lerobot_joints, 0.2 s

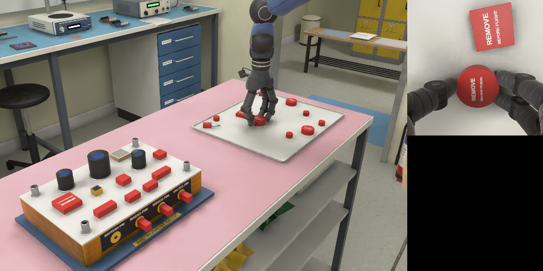R joints 90 55 -123 90 -57 0 -136, 731 -510 27, -1 0 -100, -15 -99 0, 46, tips 0 -33 176, 15 35 178, -15 36 178. Torso joints 903. Base. Camera 108 608 616, 54 -70 -46, -79 -61 0
{"j1.pos": 89.7, "j2.pos": 54.9, "j3.pos": -123.5, "j4.pos": 89.9, "j5.pos": -56.6, "j6.pos": -0.3, "j7.pos": -136.3, "grip.pos": 30, "thumb_x.pos": 0.0, "thumb_y.pos": -33.1, "thumb_z.pos": 176.1, "index_x.pos": 15.2, "index_y.pos": 35.4, "index_z.pos": 177.7, "middle_x.pos": -15.2, "middle_y.pos": 35.5, "middle_z.pos": 178.0, "t1.pos": 903.3, "forward.pos": 0.0, "left.pos": 0.0, "turn_left.pos": 0.0}

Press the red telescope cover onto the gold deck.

{"j1.pos": 91.0, "j2.pos": 55.3, "j3.pos": -122.8, "j4.pos": 91.3, "j5.pos": -58.2, "j6.pos": -0.2, "j7.pos": -135.4, "grip.pos": 21, "thumb_x.pos": 0.0, "thumb_y.pos": -9.0, "thumb_z.pos": 168.3, "index_x.pos": 15.2, "index_y.pos": 15.7, "index_z.pos": 172.8, "middle_x.pos": -15.2, "middle_y.pos": 14.9, "middle_z.pos": 173.0, "t1.pos": 903.4, "forward.pos": 0.0, "left.pos": 0.0, "turn_left.pos": 0.0}
